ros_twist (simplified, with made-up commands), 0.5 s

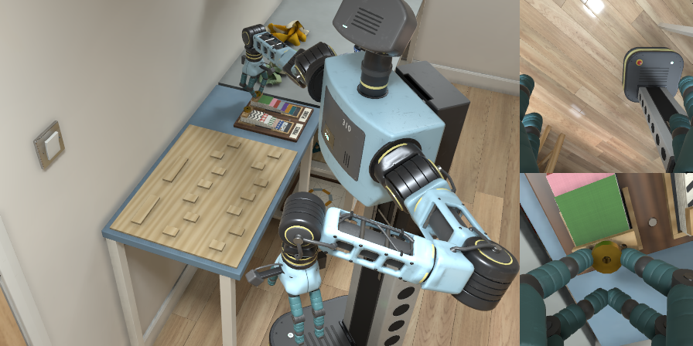R 52 -756 63, 0 0 -100, 86 50 0, 18, tips 19 -17 131, 19 18 131, -19 7 127, -19 -5 127. L 384 369 397, 0 0 -100, 0 -100 0, 112, tips 19 66 131, 19 -66 131, -19 -66 131, -19 66 131. Base. Camera 676 936 1288, -27 -69 -67, -94 35 2

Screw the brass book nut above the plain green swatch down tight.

right_twist: {linear: {x: -0.035, y: 0.009, z: -0.002}, angular: {x: 0.00, y: -0.01, z: -2.14}}
right_gripper: {position: 0.004}
right_thumb: {thumb_x: 0.000, thumb_y: 0.000, thumb_z: 0.000}
right_index: {index_x: 0.000, index_y: 0.000, index_z: 0.000}
right_middle: {middle_x: 0.000, middle_y: 0.000, middle_z: 0.000}
right_ring: {ring_x: 0.000, ring_y: 0.000, ring_z: 0.000}
left_twist: {linear: {x: 0.000, y: 0.000, z: 0.000}, angular: {x: 0.00, y: 0.00, z: 0.00}}
left_gripper: {position: 0.112}
left_thumb: {thumb_x: 0.000, thumb_y: 0.000, thumb_z: 0.000}
left_index: {index_x: 0.000, index_y: 0.000, index_z: 0.000}
left_middle: {middle_x: 0.000, middle_y: 0.000, middle_z: 0.000}
left_ring: {ring_x: 0.000, ring_y: 0.000, ring_z: 0.000}
cmd_vel: {linear: {x: 0.000, y: 0.000}, angular: {z: 0.000}}
